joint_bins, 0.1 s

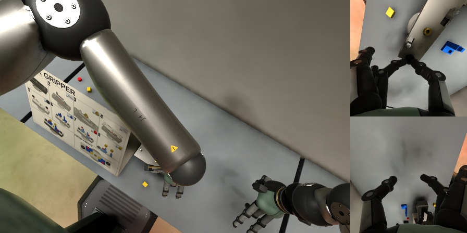R joints 114 77 -123 119 -79 0 -49, 404 -415 1006, 0 0 -100, -100 1 0, 52, tips 0 -35 145, 23 103 129, 0 34 147, -23 103 129. L joints 103 -20 -116 96 -58 8 50, 341 -159 949, 0 0 -100, 91 42 0, 7, tips 0 13 144, 23 -78 144, 0 -11 146, -23 -79 144. Torso joints 830. Base. Camera 274 -121 1582, 37 10 -93, 51 -85 11

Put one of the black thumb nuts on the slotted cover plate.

128 128 128 128 128 128 128 105 128 128 128 128 128 128 128 128 128 128 128 128 128 127 127 128 128 128 84 0 128 128 128 128 128 128 128 128 128 128 128 128 129 128 128 128
